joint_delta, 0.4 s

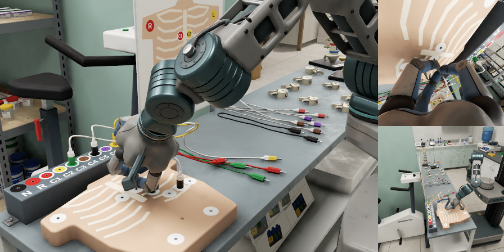R joints 36 -103 40 100 46 30 58, 547 185 81, 58 -23 -78, 74 -24 63, 91, tips 0 -23 160, 10 0 153, 0 87 158, -10 0 154. Torso joints 550. Base. Camera 35 651 459, 58 -72 -39, -78 -63 0

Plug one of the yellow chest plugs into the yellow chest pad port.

R519597469446336605454482t500509497i490500495m500500500r510500494 B500500500
